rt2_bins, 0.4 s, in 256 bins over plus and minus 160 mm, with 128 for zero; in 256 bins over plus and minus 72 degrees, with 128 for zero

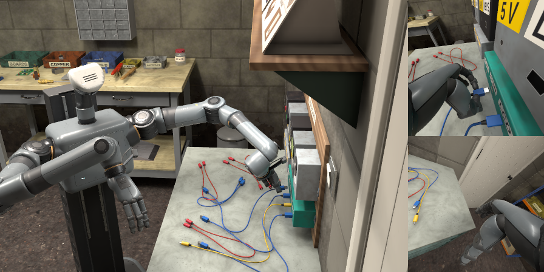R 503 -50 201, 0 0 -100, 100 0 0, 96, tips 17 -13 122, 29 106 123, 6 107 125, -18 107 121. L 536 542 76, 33 37 -87, 85 -51 10, 3, tips 17 -32 108, 25 -58 109, 6 -45 63, -14 -43 56. Base. Camera 1508 -472 1002, -74 51 -45, 58 82 -3

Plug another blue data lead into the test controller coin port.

0 128 128 128 128 128 128 0 128 128 128 128 128 128 128 128 128 128 128 128 129 131 127 127 127 129 255 128 128 128 128 128 128 128 128 128 128 128 128 128 128 128
